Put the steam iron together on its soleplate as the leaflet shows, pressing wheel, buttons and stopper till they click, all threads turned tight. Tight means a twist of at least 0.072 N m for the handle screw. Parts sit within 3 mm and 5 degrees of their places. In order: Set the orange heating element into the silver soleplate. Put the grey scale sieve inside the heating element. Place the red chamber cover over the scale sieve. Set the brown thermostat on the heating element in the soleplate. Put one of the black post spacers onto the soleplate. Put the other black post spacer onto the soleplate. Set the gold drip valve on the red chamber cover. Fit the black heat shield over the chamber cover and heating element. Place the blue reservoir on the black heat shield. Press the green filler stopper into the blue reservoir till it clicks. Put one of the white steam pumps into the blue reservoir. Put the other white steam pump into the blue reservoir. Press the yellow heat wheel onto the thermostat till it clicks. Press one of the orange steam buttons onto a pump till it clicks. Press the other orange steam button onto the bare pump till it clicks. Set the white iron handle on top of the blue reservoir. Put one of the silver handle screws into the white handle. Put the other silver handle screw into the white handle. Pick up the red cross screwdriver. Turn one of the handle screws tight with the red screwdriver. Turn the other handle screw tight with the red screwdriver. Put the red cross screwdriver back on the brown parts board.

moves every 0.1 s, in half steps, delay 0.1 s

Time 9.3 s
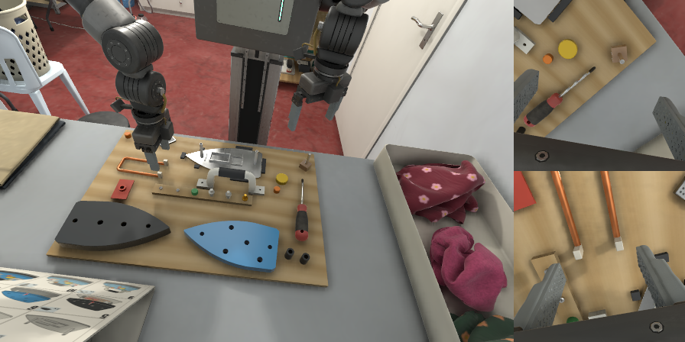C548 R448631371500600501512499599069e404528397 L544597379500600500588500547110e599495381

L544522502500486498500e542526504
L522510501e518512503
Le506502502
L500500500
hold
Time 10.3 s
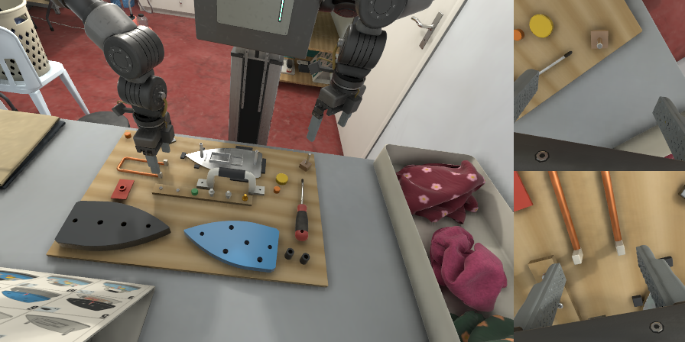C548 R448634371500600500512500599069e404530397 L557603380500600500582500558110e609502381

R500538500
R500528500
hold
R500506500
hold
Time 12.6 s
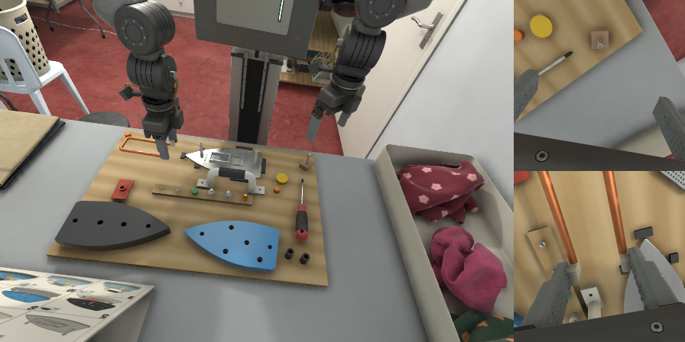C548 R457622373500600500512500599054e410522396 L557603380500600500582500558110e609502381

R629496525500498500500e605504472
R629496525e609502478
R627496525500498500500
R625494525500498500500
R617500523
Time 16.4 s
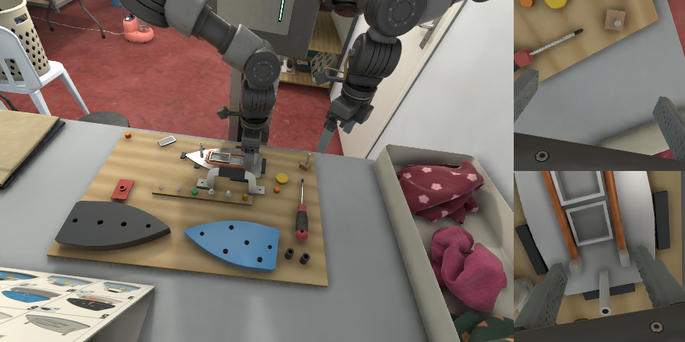C548 R508637382500600500508500600065e456536388 L561604369500600500570500572110e614507382

R470440511500510500500e468452503 L511500476500486500500
R449456518500518500493e448460502
R421476527500528500500
R401490534502538500486
R387498539502542500500
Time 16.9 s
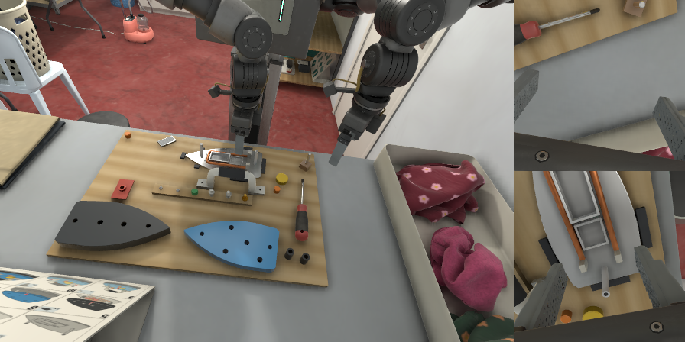C548 R500625385500600499519501598064e446526389 L564604363500600501561500580110e616508382

R383500539502542500493
R384500541500542500500e393496520
R384500541500542502497
R386500541500542502500
R386500541502542500500
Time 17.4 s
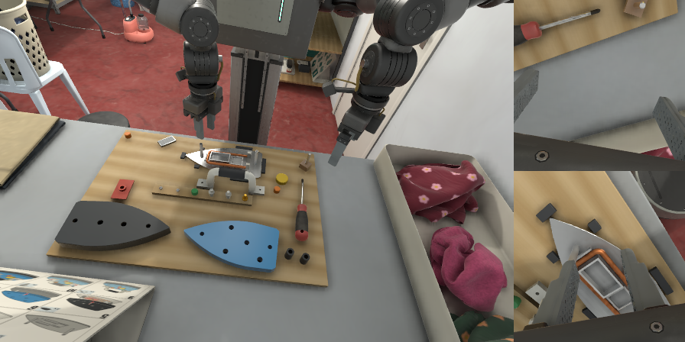C548 R473624394500600499551500586041e419526392 L564604363500600500561500579110e616508382

R386502541502542500500
R393508536502540500500e396504550
R417532529500532502500
R445556520500520502500
R472562511500510500500
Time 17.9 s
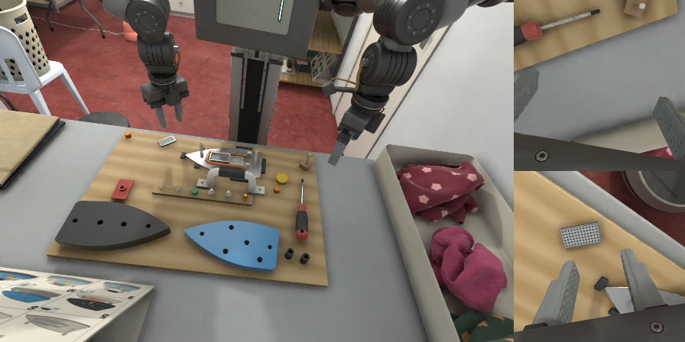C548 R448626403500600500576500565041e395527402 L564603363500600500561500579110e616508382

R490550502500504500500
R498528498
hold
hold
hold
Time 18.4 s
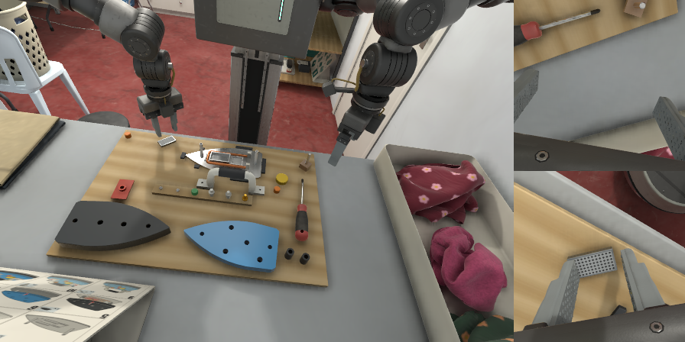C548 R444636404500600500579500561041e391537403 L564604363500600500561500579110e616508382

hold
R500500498500480500500
R500500498500460500500
R500500496500438500500
R500498494500428500500e506492498
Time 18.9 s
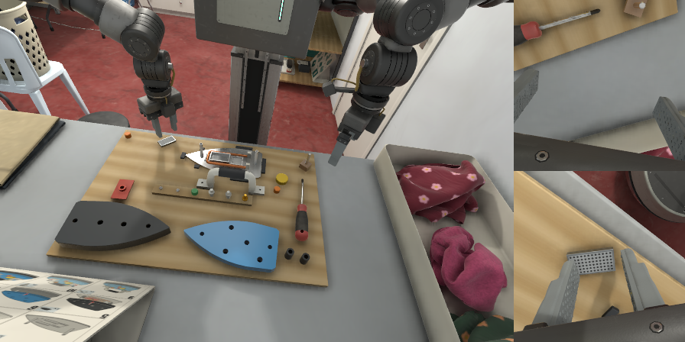C548 R444636404500600500568500573041e391537403 L564604363500600500561500579110e616508382

R500498494500422500500
R500498494500422500500
R500500494500420500500
R498500494500420500500
R498500494500420500500
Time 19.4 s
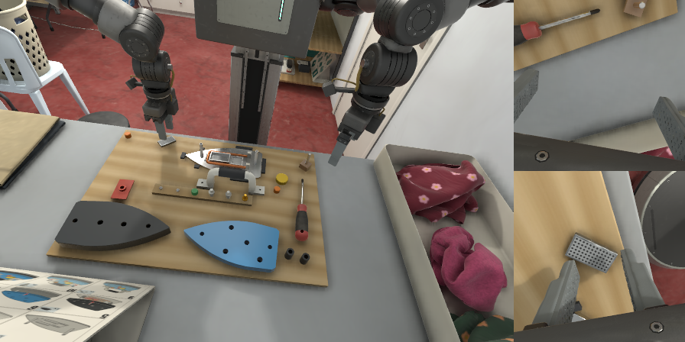C548 R444636402500600500511500599041e392536403 L564604363500600500561500579110e616508382

R500500494500420500500e500496500
R500500494500422500500
R500500494500424500500
R500500496500436500500
R500500496500452500500e502492498
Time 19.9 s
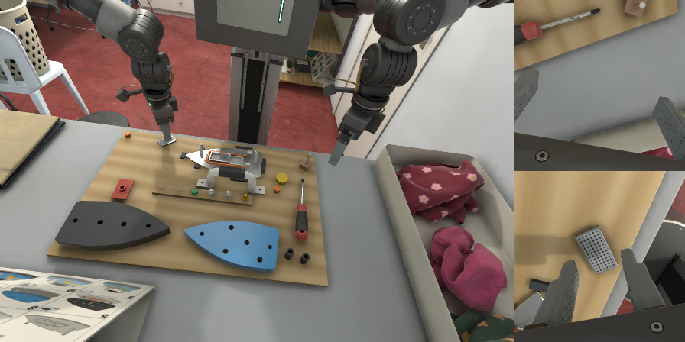C548 R444636401500600500450500587041e392536403 L564604363500600500561500579110e616508382

R500500498500474500500
hold
R500500500 L500500500
hold
hold
R500516500
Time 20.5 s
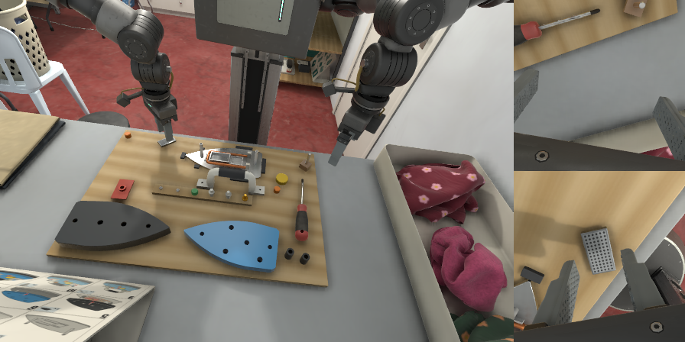C548 R444636400500600500437499577041e392535402 L564604363500600500561500579110e616508382

R500530500
R500536500
R498530500
hold
hold
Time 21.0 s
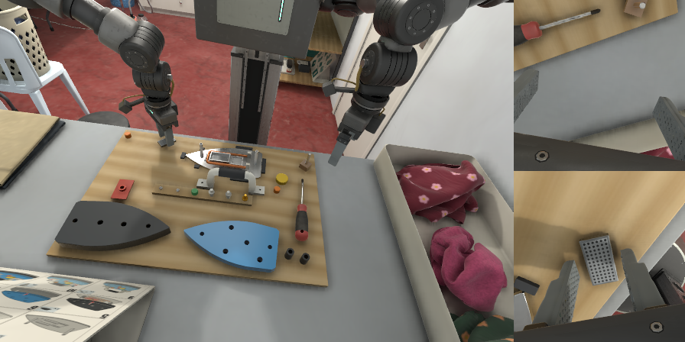C548 R444642400500600501437500577041e392540402 L564604363500600500561500579110e616508382

R500500500
hold
hold
R500500500498500500479
hold
hold
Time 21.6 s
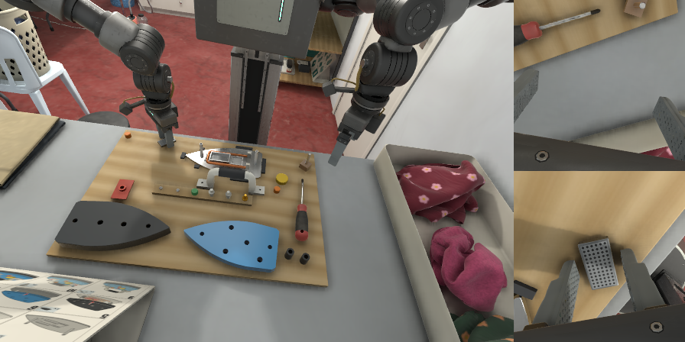C548 R444643400500600500437500577041e392541402 L564604363500600500561500579110e616508382

hold
hold
hold
R500488500
R500470500
R502448500
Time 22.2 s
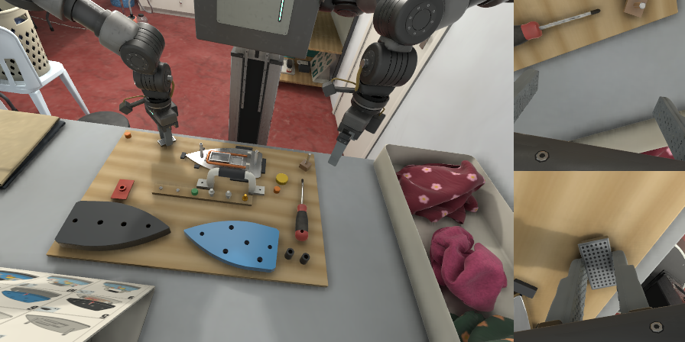C548 R444642400500600500437500577026e392540402 L564604363500600500561500579110e616508382

R504432500502502500500
R518430493502508500500
R533440487502518500500
R555456480500528500500e553458476
R571472473500536500500e569472467
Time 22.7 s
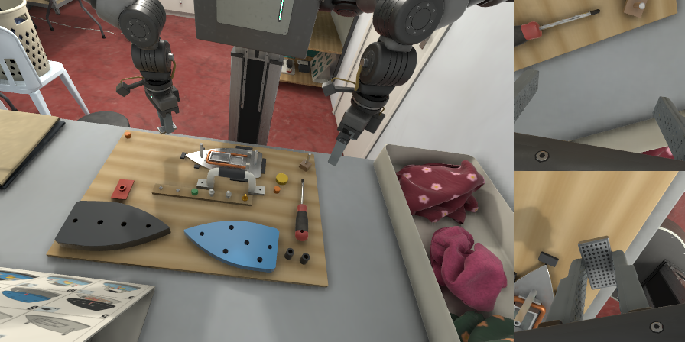C548 R448627399500600500443500582026e394529402 L564603363500600500561500579110e616508382

R579484469500540500500e577482465
R581490471500540500500
R581490471500540500500
R581488469498542498500
R581490469500542498500
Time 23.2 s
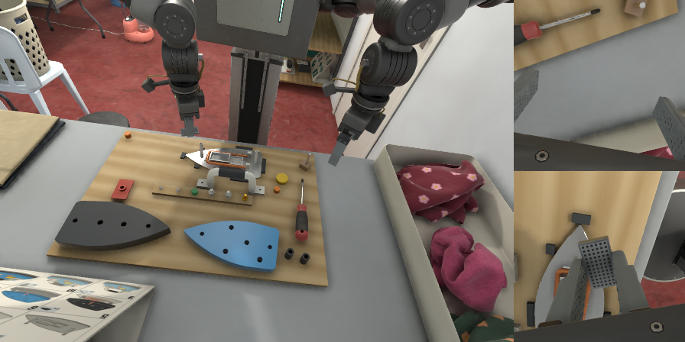C548 R464624393500600500468500595026e411525395 L564604363500600500561500579110e616508382

R579490469500540500500
R575498473500538500500
R569514475498536500500
R553536480500528500500
R529556487500516500500e540540488
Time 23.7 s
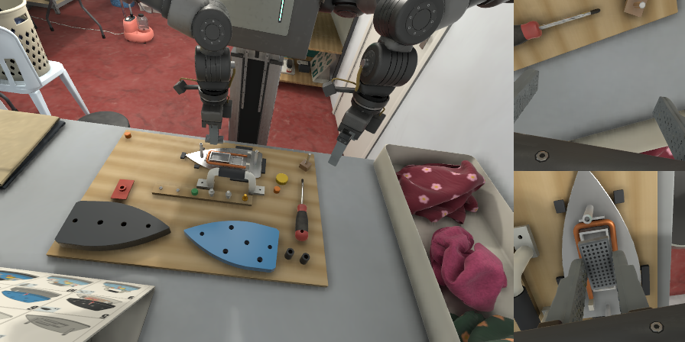C548 R483623386500600500501500600026e428527390 L564604363500600500561500579110e616508382

R510564496e518544491
R502556500498502498500
R500538500
hold
R500504500
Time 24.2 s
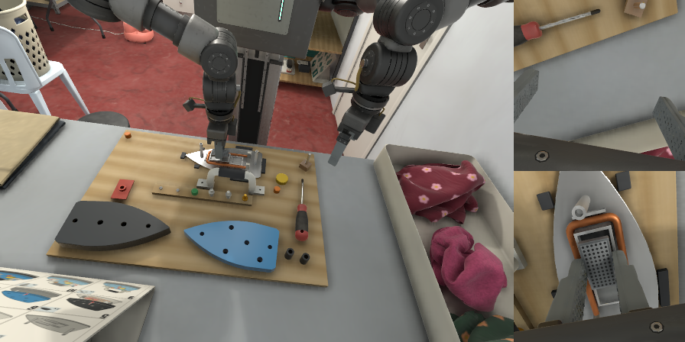C548 R487635384500600500509500600026e433536388 L564604363500600500561500579110e616508382

hold
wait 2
R500502500
R500506502
R500508502
R500508500
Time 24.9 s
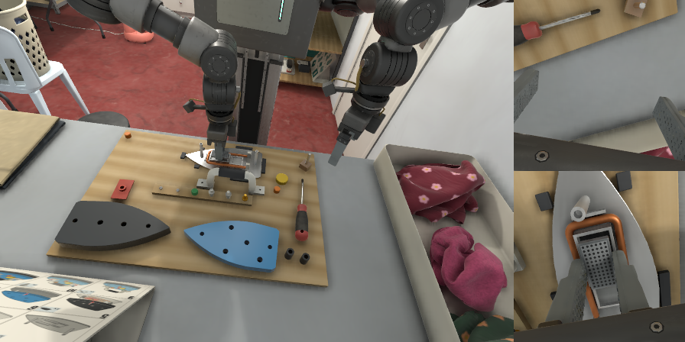C548 R487636384500600500509500600026e433537388 L564604363500600500561500579110e616508382

R500506500
R500506500
hold
R500504500
hold
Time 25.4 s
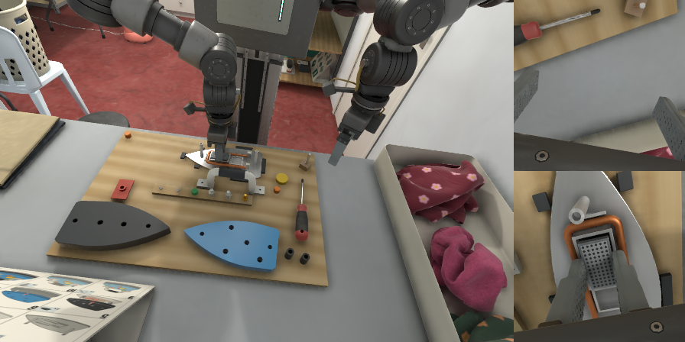C548 R487638384500600500509500600026e434539388 L564604363500600500561500579110e616508382

hold
hold
R498500502500500502511
hold
R500500500
hold
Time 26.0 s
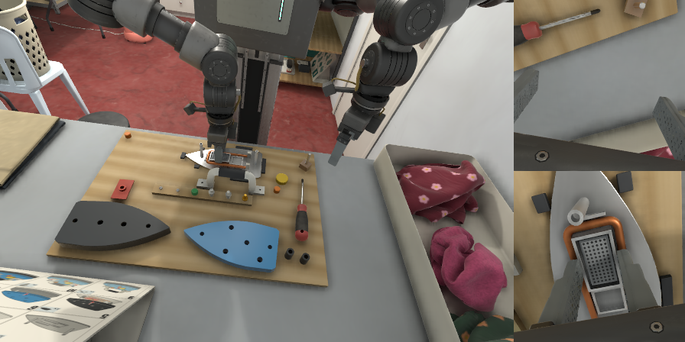C548 R487638384500600500508500600034e434539388 L564604363500600500561500579110e616508382

R500496500
R500480500
R500462500
R500442500
R498434500
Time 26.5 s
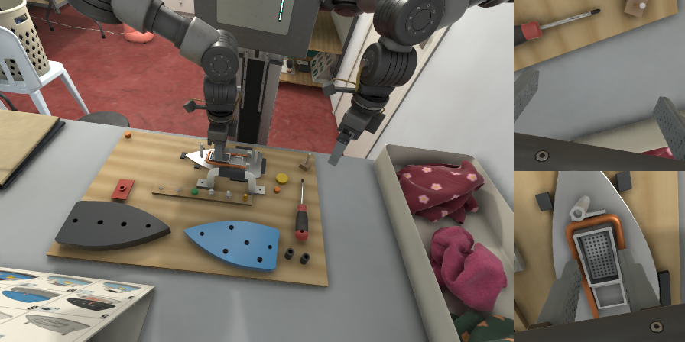C548 R487636384499600500509500600037e434536388 L564604363500600500561500579110e616508382

R490432494
R478442489
R453466476e454468512
R431492465e441482514
R410514454
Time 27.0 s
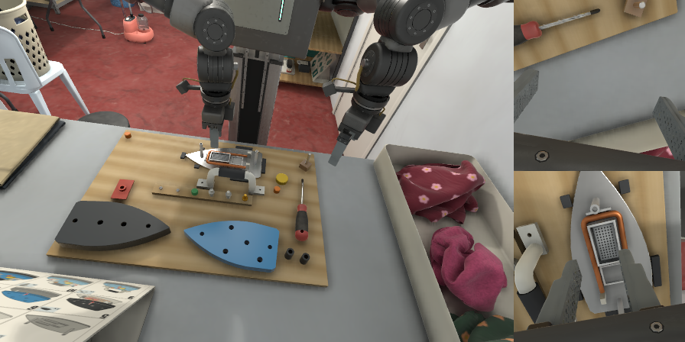C548 R483622382499600499508501600037e429526390 L564604363500600500561500579110e616508382

R400522448500500500497
R396526446
R394528446500500500500
R396528446
R396528446e449514518
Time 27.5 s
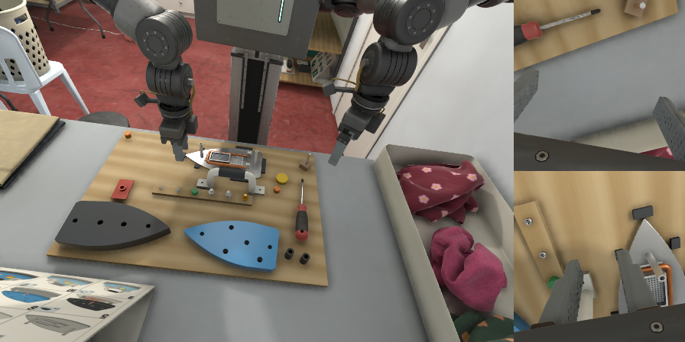C548 R460626370500600500509500600034e412528394 L564603363500600500561500579110e616508382

R398526446e459514516
R398524446e463512516
R404524450e469516513
R412522456e478516509
R435516465e488512504
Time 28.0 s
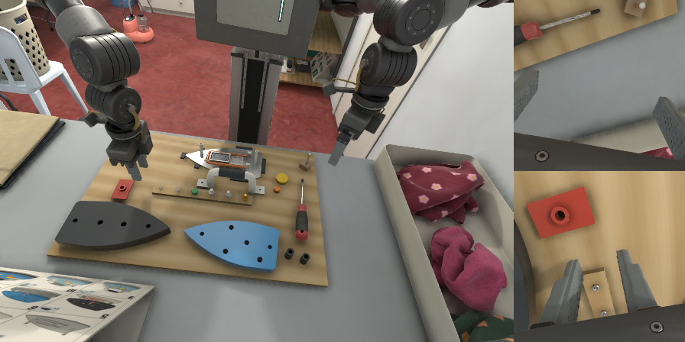C548 R436633357500600500509500600034e401532398 L564604363500600500561500579110e616508382

R455512476
R480504489
R492502496
hold
hold
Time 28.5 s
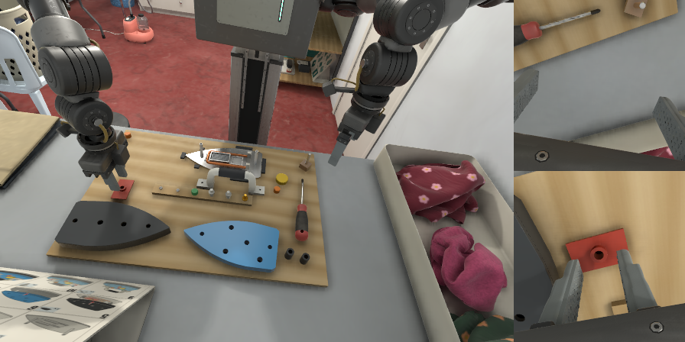C548 R426635352500600500508500600034e400534398 L564604363500600500561500579110e616508382

hold
R502514500
R502530500
R502536500
R500530500
R500516500
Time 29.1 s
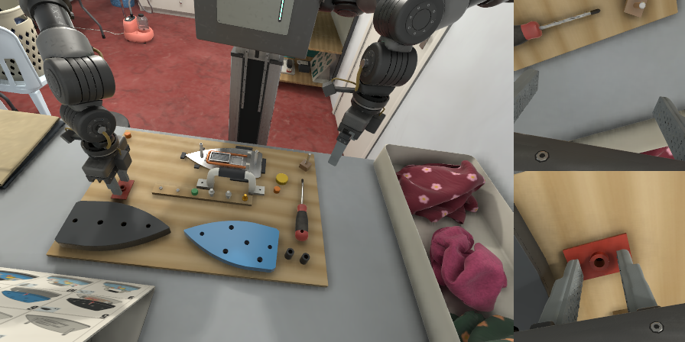C548 R426639352500600500509500600034e400537398 L564604363500600500561500579110e616508382

hold
hold
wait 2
R500500500500500500477
hold
hold
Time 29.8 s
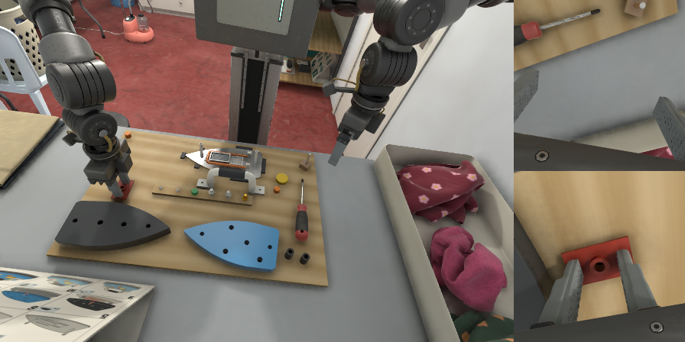C548 R426642352500600500509500600034e400539397 L564604363500600500561500579110e616508382

hold
hold
hold
R502490502500498500500
R508474506500494500500
R529460515500480500500
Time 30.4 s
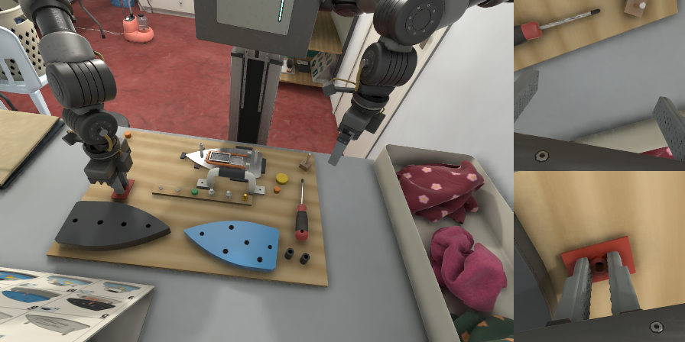C548 R426641352500600500508500600017e400539397 L564604363500600500561500579110e616508382

R555460530500460500500
R582462543500442500500
R596464552502430500500e536458489
R602464554502426500500e545454486
R602466554500426500500e551456486
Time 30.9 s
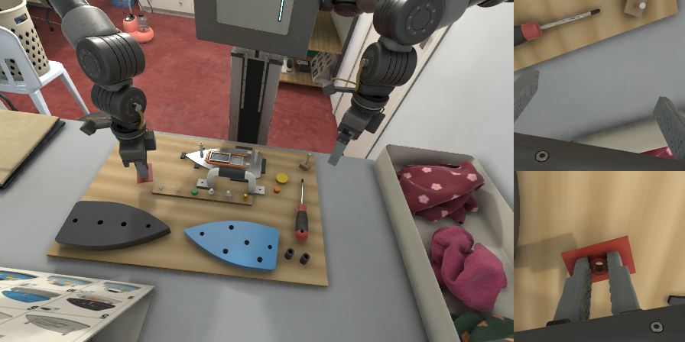C548 R442632360499600500468500595017e404530397 L564603363500600500561500579110e616508382

R604466556500426500500e557458486
R604464556500426498500e565462485
R604462554502428498500
R604464554502426500500
R600468554500428500500
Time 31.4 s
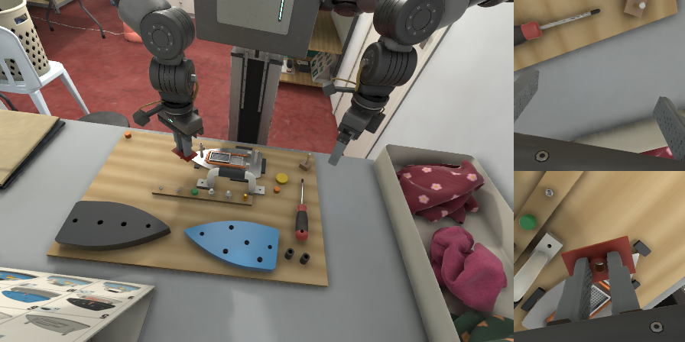C548 R467623373500600500420500560017e417520393 L564603363500600500561500579110e616508382

R594470550500432500500
R580488543500442500500
R559518532502458500500
R537550521502474498500e539534486
R516568509500488498500e523550485
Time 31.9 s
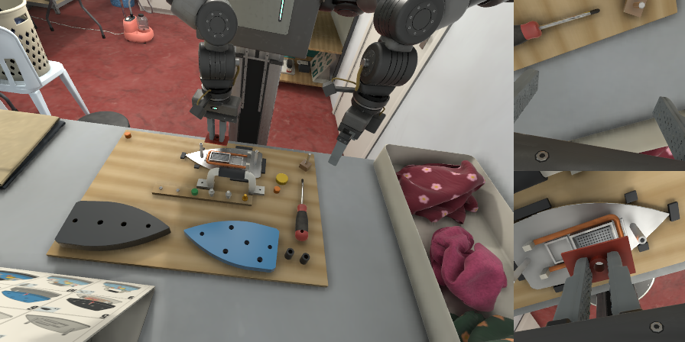C548 R485620383499600500402499518017e435516391 L564603363500600500561500579110e616508382

R502568502e514552487
R498556500e512544492
R498536500
R500516500
hold
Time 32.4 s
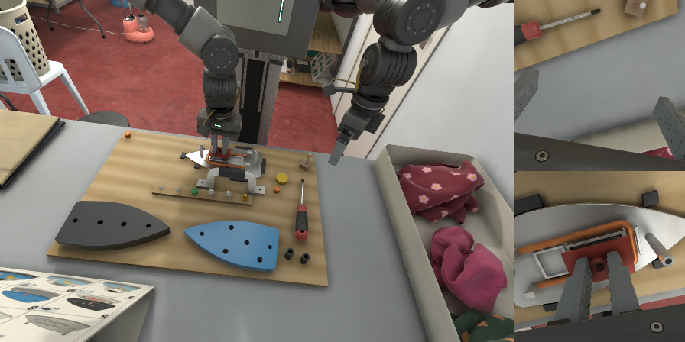C548 R487634384500600500401500513017e439526389 L564604363500600500561500579110e616508382

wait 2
R500502498
R500506498
R500510498
R500510500
R500510500
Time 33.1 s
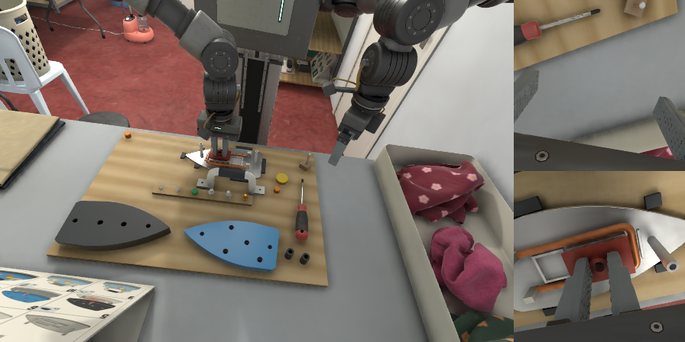C548 R487636384500600500401500513017e439527389 L564604363500600500561500579110e616508382

R500510500
R500510500
hold
hold
hold
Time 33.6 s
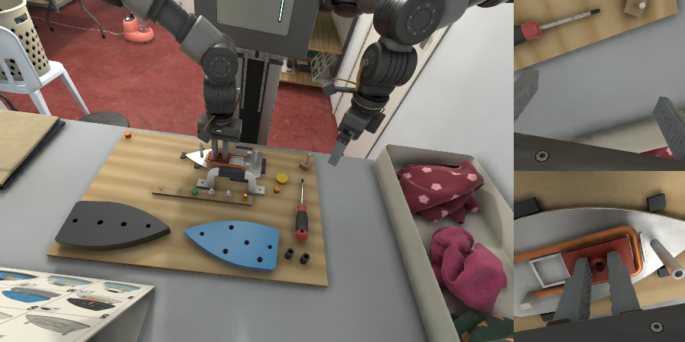C548 R487638384500600500401500513017e439529388 L564604363500600500561500579110e616508382

R498502500500500500511 L493514514500502500490
R498498500 L483532533498502500460
R500482500 L470556555498504500460
R500462500 L463570568500506500460
R496444500 L459574574500506500460e448544458
R486436501 L463568570500506500463e444540460
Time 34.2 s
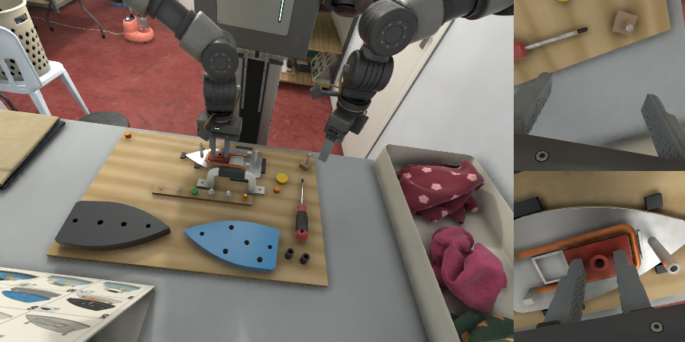C548 R487635384500600500401500513028e438527389 L559613372500600500563500578079e612514378

R468440497 L470554555
R450452496 L479536537
R424460491 L489518518500502500500
R403466488
R389468488e405464536
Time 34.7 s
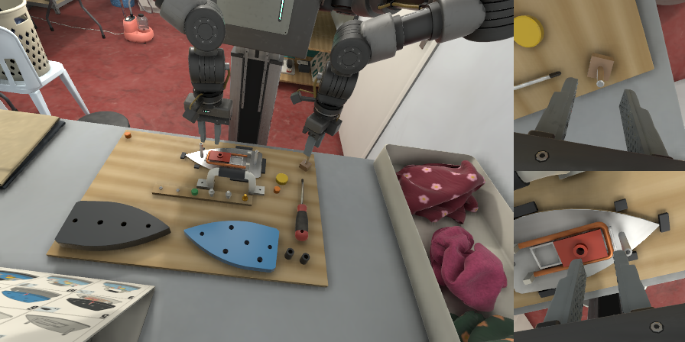C548 R478622383500600499401500513028e429516392 L553624383500600500565500576042e602521371

R385468489e404466542
R385466489
R385466489
R383466489
R385468489e410496554
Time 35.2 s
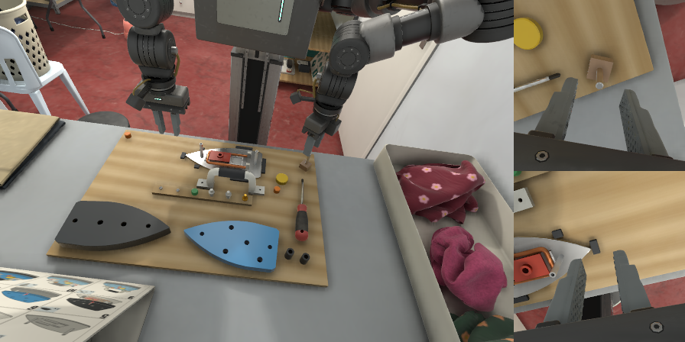C548 R451614380500600500401500513028e405509402 L553624383500600500565500576042e602521371

R385468487e412504556
R387468487e414516556
R391470488e430510553
R404472490
R426478493
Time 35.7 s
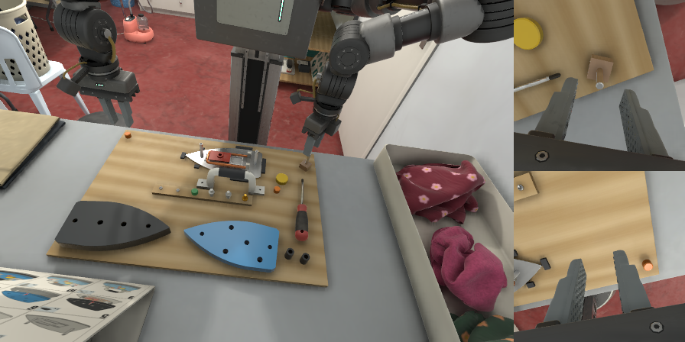C548 R425607377501600500401501513028e385510415 L553624383500600500565500576042e602521371

R452484494
R476492497
hold
hold
hold
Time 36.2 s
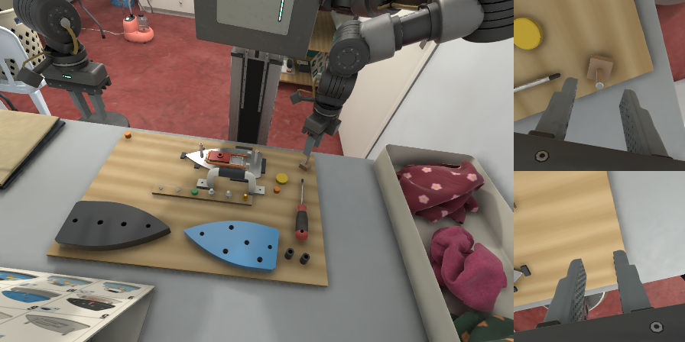C548 R414603376500600500401500513028e379509421 L553624383500600500565500576042e602521371

L500518500
L502536500
L502552500e504558490
L502556500e510570492
L502556500e510566494
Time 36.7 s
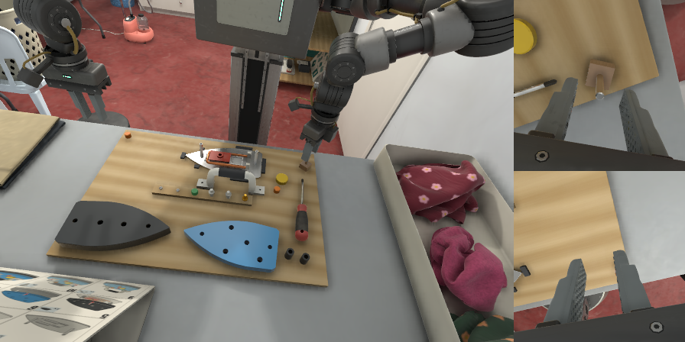C548 R414604376500600500401500513028e379509421 L553631383500600500565500576042e602527370

L502548500e500548494
L500538500e500534496
L498528500e496522496
hold
L500504500
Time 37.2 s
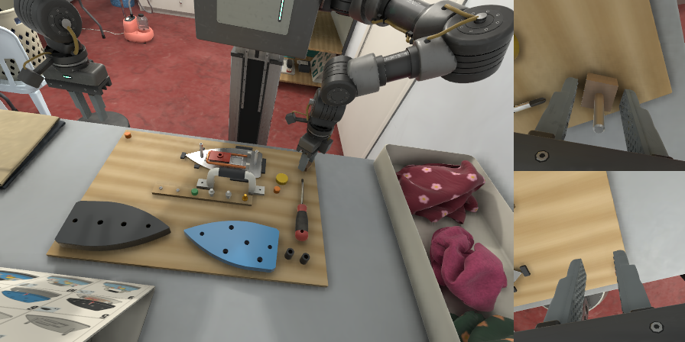C548 R414604376500600500401500513028e379509421 L553641383500600500565500576042e602538369

hold
hold
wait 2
L500500500500500500479
hold
hold
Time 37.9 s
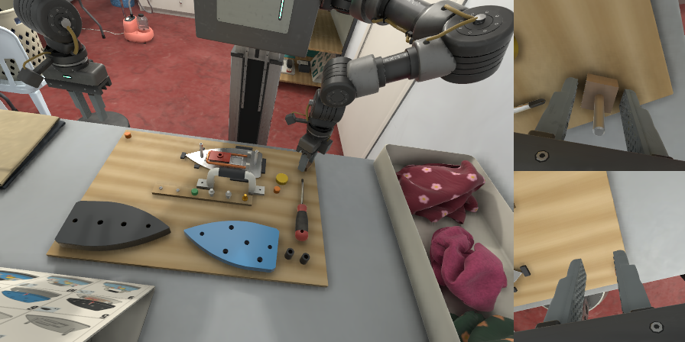C548 R414604376500600500401500513028e379509420 L553641383500600500565500576042e602539369

hold
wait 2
L500496500
L500478500
L500456500
L496434500500498500500
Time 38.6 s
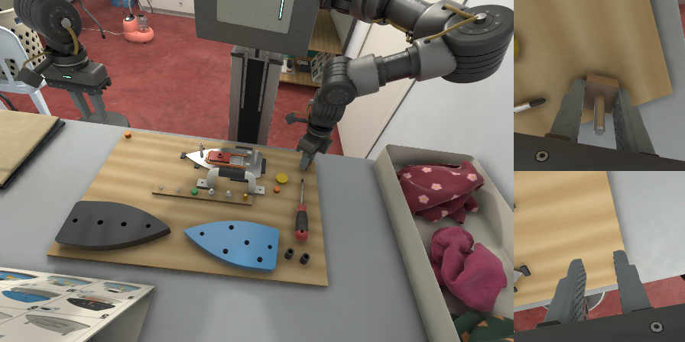C548 R414604376500600500401500513028e379509420 L553640383500600500565500576027e602538369

L488426500502496500500
L464434499500488500500
L438450501500480500500
L406468500500468500500e401466480
L384480501502462500500e377476481
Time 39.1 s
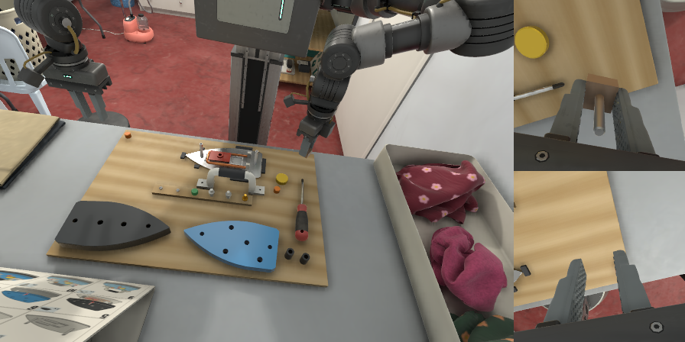C548 R414603376500600500401500513028e379509420 L549626383500600500562500579027e598526369

L370486499500458500500
L370488501500456502500
L370488499498456502500
L376490501500458502500
L390500500500464502500
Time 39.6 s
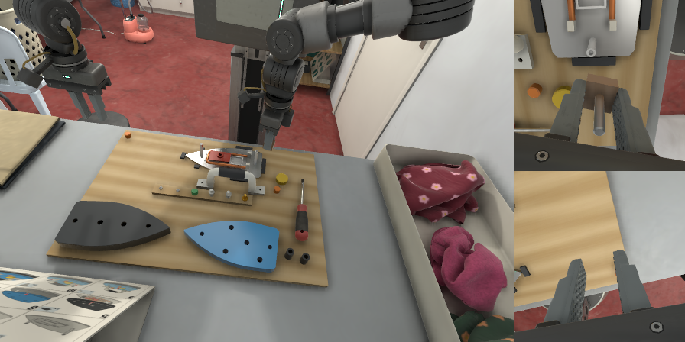C548 R414604376500600500401500513028e379509420 L518622383500600500530500595027e569523366

L410516500500470500500
L444544500500480500500e442532504
L472564499e460546502
L492566500498496502500
L500550500
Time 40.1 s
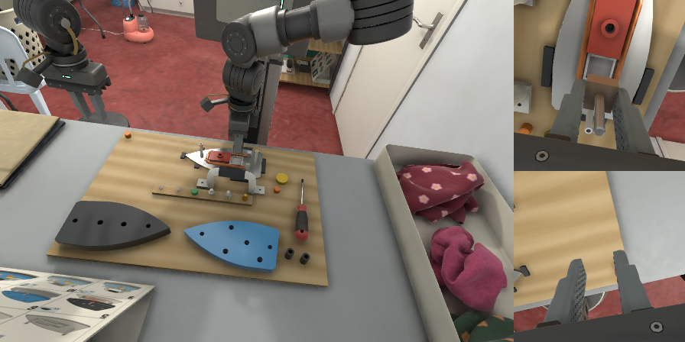C548 R413604376500600500401500513028e379509420 L500628383500600501509499600027e550529367

L502528500
hold
hold
hold
hold
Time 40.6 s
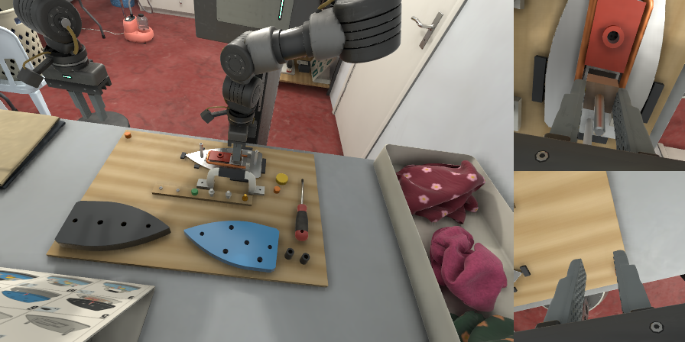C548 R414604376500600500401500513028e379509420 L499635383500600500508500600027e549534366

L500500500
L500504500
L500508502
L502510502
L502512500
L500512500
L500512500
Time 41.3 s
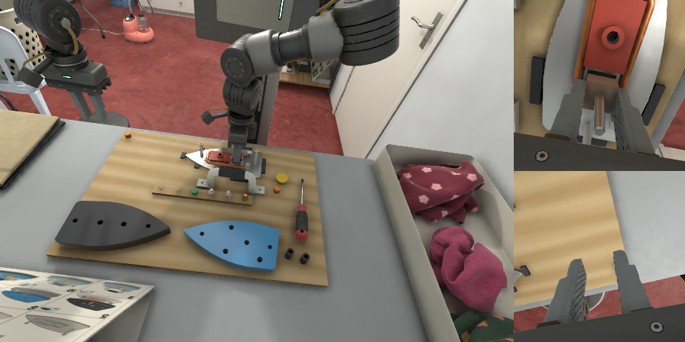C548 R414604376500600500401500513028e379509420 L500636383500600500508500600027e549536366

L500512500
L500510500
L500508500
hold
L500502500
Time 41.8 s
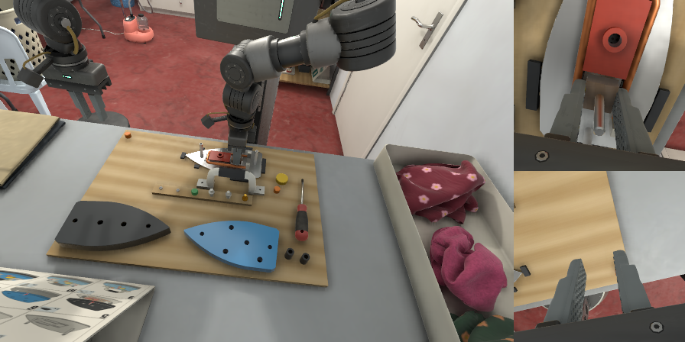C548 R414604376500600500401500513028e379509420 L500639383500600500508500600027e549538366

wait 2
L500502500502500500511
hold
L500502500500500500500
hold
L500488502
